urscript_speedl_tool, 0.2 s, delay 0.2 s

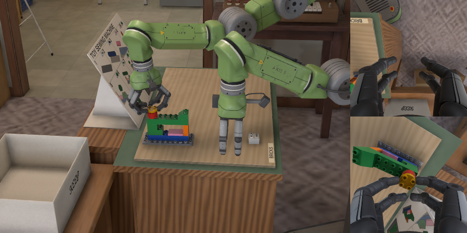R -94 783 1486, 9 99 6, -93 10 -36, 26, tips 18 -23 132, 18 19 127, -18 10 126, -18 -11 127. L 127 721 1180, 0 100 0, -13 0 -99, 51, tips 19 33 146, 18 -33 147, -18 -32 147, -18 33 147. Base. Camera 891, -1 48 88, 100 2 0

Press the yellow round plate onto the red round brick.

speedl(in_tool([-0.001, 0.012, 0.003, 0.12, -0.03, 0.04]), a=5) # right
rq_move(232) # right
set_thumb([0.000, 0.000, 0.000]) # right
set_index([0.000, 0.000, 0.000]) # right
set_middle([0.000, 0.000, 0.000]) # right
set_ring([0.000, 0.000, 0.000]) # right
speedl(in_tool([0.000, 0.000, 0.000, 0.00, 0.00, 0.00]), a=5) # left
rq_move(153) # left
set_thumb([0.000, 0.000, 0.000]) # left
set_index([0.000, 0.000, 0.000]) # left
set_middle([0.000, 0.000, 0.000]) # left
set_ring([0.000, 0.000, 0.000]) # left
set_base([0.000, 0.000, 0.00])
